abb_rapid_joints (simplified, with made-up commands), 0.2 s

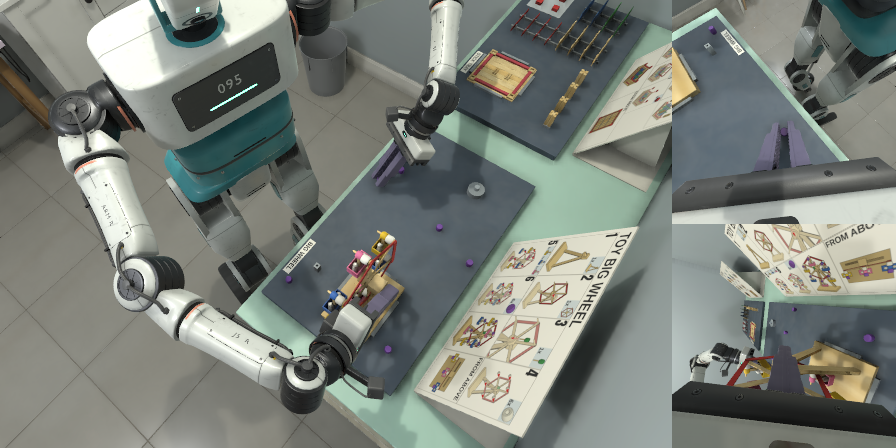R joints 74 14 -64 42 -58 83 8, 570 28 186, -22 84 -50, 12 -48 -87, 0. L joints 80 81 -103 123 -74 61 -74, 298 238 48, -14 -48 -87, -96 27 0, 14. Torso joints 361. Base. Camera 744 -178 972, -39 24 -89, 60 80 -5
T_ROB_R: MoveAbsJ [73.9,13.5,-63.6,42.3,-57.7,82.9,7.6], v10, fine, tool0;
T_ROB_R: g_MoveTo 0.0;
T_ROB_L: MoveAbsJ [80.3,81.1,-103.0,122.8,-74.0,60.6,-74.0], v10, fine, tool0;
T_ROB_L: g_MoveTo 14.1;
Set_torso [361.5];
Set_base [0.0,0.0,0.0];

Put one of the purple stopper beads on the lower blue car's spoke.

T_ROB_R: MoveAbsJ [73.9,13.4,-63.6,42.0,-57.7,83.0,7.4], v10, fine, tool0;
T_ROB_L: MoveAbsJ [89.7,74.9,-104.7,124.4,-75.5,68.7,-67.6], v200, fine, tool0;
T_ROB_L: g_MoveTo 0.0;
Set_base [-0.1,0.0,0.0];
